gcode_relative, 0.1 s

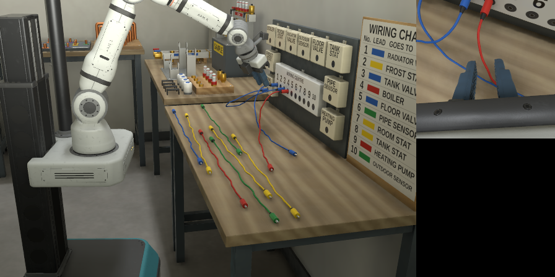R 655 152 171, 46 33 -83, 59 -81 0, 23. Base. Camera 417 -1463 526, 2 94 -33, 100 -2 0

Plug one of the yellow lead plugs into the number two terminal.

G91 G1 X-8.2 Y-10.0 Z-4.4 A0.0 B0.4 C4.2 S22.7
